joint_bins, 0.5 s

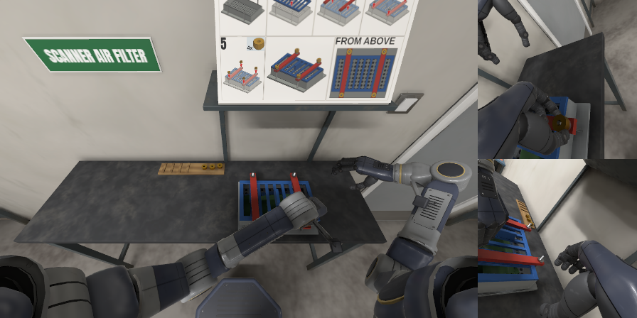R joints 62 38 -21 77 76 -106 -73, 453 -378 181, 21 31 -93, 53 76 38, 65, tips 15 7 124, 21 86 126, 4 87 125, -12 87 122, -28 89 109. L joints -50 30 -15 82 1 -75 10, 335 -242 100, 0 0 -100, -57 82 0, 11, tips 15 -29 125, 15 -65 125, 7 -44 69, -10 -41 63, -22 -41 57. Torso joints 686. Base. Head 0 49. Camera 111 -3 685, 66 0 -75, 0 -100 0

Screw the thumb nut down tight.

128 128 128 128 128 128 128 171 128 128 128 128 128 128 128 128 128 128 128 128 128 128 128 128 128 128 128 128 128 128 44 129 139 130 127 117 130 128 128 128 128 128 128 128 128 128 128 128 128 128 128 128
